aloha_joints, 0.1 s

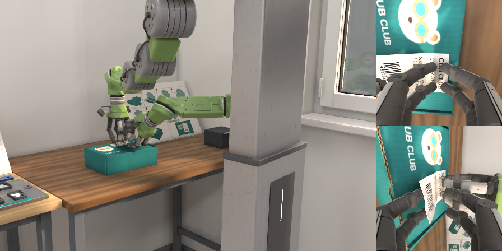R joints -37 -48 74 61 117 61 -134, 513 -53 919, 82 -10 -57, 56 -8 82, 30, tips 19 -28 146, 18 18 145, -18 18 145, -18 -25 146. L joints -26 44 13 33 38 -112 -125, 593 -60 890, -4 0 -100, 99 -13 -4, 5, tips 18 10 146, 18 -12 147, -18 -11 146, -18 11 146. Torso joints 777. Base. Camera -735 1075 1324, 63 -75 -21, -76 -65 2
[-0.457, 0.771, 0.222, 0.569, 0.656, -1.950, -2.176, 0.04, 0.018, 0.010, 0.146, 0.018, -0.012, 0.147, -0.018, -0.011, 0.146, -0.018, 0.011, 0.146, -0.644, -0.832, 1.285, 1.064, 2.038, 1.057, -2.332, 0.24, 0.019, -0.028, 0.146, 0.018, 0.018, 0.145, -0.018, 0.018, 0.145, -0.018, -0.025, 0.146, 0.777, 0.000, 0.000, 0.000]

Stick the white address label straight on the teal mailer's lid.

[-0.455, 0.778, 0.205, 0.558, 0.656, -1.933, -2.186, 0.11, 0.017, 0.019, 0.150, 0.018, -0.012, 0.147, -0.018, -0.012, 0.146, -0.018, 0.016, 0.149, -0.645, -0.835, 1.294, 1.068, 2.042, 1.064, -2.342, 0.52, 0.019, -0.049, 0.145, 0.018, 0.034, 0.146, -0.018, 0.034, 0.146, -0.018, -0.047, 0.144, 0.776, 0.000, 0.000, 0.000]
